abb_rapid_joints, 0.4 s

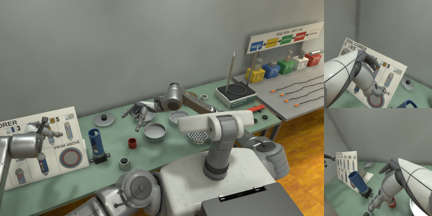R joints 60 21 -36 102 -118 63 -112, 522 190 957, -31 72 -62, 92 39 -1, 68, tips 9 -7 134, 16 109 135, 7 47 80, -11 44 71. L joints 124 138 -112 119 -94 48 -105, 467 511 1032, 57 -48 -67, -64 -77 0, 62, tips 12 -12 134, 25 -90 136, 7 -90 135, -11 -43 71. Torso joints 564. Base. Camera -304 260 1711, 75 -20 -63, -26 -97 1
T_ROB_R: MoveAbsJ [60.1,21.1,-36.3,101.6,-118.0,63.5,-112.4], vmax, fine, tool0;
T_ROB_R: g_MoveTo 68.3;
T_ROB_R: Set_thumb [9.2,-6.6,134.1];
T_ROB_R: Set_index [16.0,108.6,135.4];
T_ROB_R: Set_middle [6.9,47.4,80.1];
T_ROB_R: Set_ring [-10.6,43.5,70.8];
T_ROB_L: MoveAbsJ [123.9,138.2,-111.6,119.2,-94.4,47.7,-105.5], vmax, fine, tool0;
T_ROB_L: g_MoveTo 61.9;
T_ROB_L: Set_thumb [12.3,-11.9,133.8];
T_ROB_L: Set_index [25.3,-89.8,135.6];
T_ROB_L: Set_middle [6.8,-90.2,135.4];
T_ROB_L: Set_ring [-10.9,-43.4,71.0];
Set_torso [564.3];
Set_base [0.0,0.0,0.0];

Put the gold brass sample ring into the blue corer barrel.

T_ROB_R: MoveAbsJ [51.6,33.5,-31.7,113.5,-117.3,64.8,-108.8], vmax, fine, tool0;
T_ROB_R: g_MoveTo 68.2;
T_ROB_R: Set_thumb [8.7,-6.4,134.0];
T_ROB_R: Set_index [16.0,108.6,135.6];
T_ROB_R: Set_middle [6.2,47.4,79.6];
T_ROB_R: Set_ring [-10.6,43.5,70.9];
T_ROB_L: MoveAbsJ [123.9,138.2,-111.7,119.1,-94.5,47.7,-105.5], vmax, fine, tool0;
T_ROB_L: g_MoveTo 62.1;
T_ROB_L: Set_thumb [12.1,-11.9,133.8];
T_ROB_L: Set_index [25.4,-89.6,135.6];
T_ROB_L: Set_middle [6.9,-90.0,135.4];
T_ROB_L: Set_ring [-11.0,-44.0,71.0];
